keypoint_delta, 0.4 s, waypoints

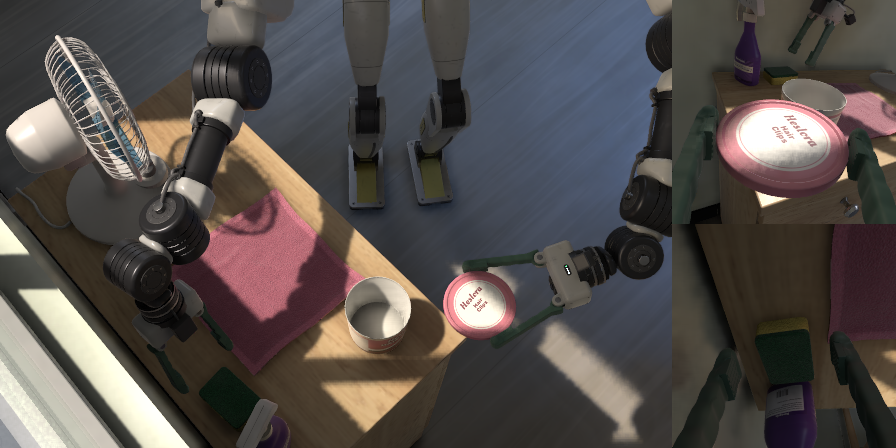R -265 1295 374, 21 94 -27, 67 6 74, 84. L 197 1243 452, -95 19 -26, -27 0 96, 117. Camera 1379, -3 90 43, 100 3 0

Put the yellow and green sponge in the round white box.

R500530490501500500501500500 L500500499502499492497499509
